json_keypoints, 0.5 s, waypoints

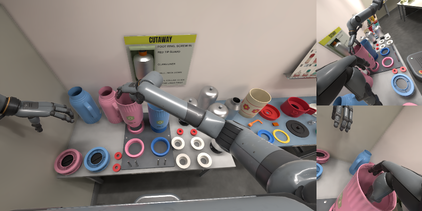R 589 130 321, 6 19 -98, 50 84 19, 89, tips 19 0 126, 29 104 124, 6 107 124, -18 105 121. L 428 407 378, 0 0 -100, -40 92 0, 96, tips 17 13 122, 29 -106 123, 6 -107 124, -18 -107 121. Base. Camera 125 -4 869, 61 -3 -79, -5 -100 0
{"right": {"points": [582.2, 107.7, 438.1, 561.7, 84.5, 310.0, 616.4, 176.3, 331.0], "thumb": [18.6, 0.3, 125.6], "index": [28.9, 104.1, 124.1], "middle": [5.6, 107.5, 124.5], "ring": [-17.8, 104.9, 121.3]}, "left": {"points": [427.9, 407.1, 497.7, 405.4, 460.5, 377.7, 451.3, 354.0, 377.7], "thumb": [16.6, 13.4, 121.7], "index": [29.1, -106.3, 123.0], "middle": [5.6, -107.1, 124.5], "ring": [-18.0, -107.0, 120.8]}, "base": [0.0, 0.0, 0.000]}

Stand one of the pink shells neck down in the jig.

{"right": {"points": [581.3, 107.9, 438.9, 559.1, 81.7, 310.1, 617.4, 179.5, 332.5], "thumb": [25.9, -42.6, 104.9], "index": [30.9, 119.1, 117.1], "middle": [5.6, 121.7, 120.4], "ring": [-21.6, 138.3, 103.3]}, "left": {"points": [427.9, 407.0, 497.7, 405.4, 460.3, 377.7, 451.2, 354.1, 377.7], "thumb": [16.7, 13.5, 121.8], "index": [29.3, -106.2, 123.1], "middle": [5.6, -107.3, 124.9], "ring": [-17.8, -107.5, 120.8]}}
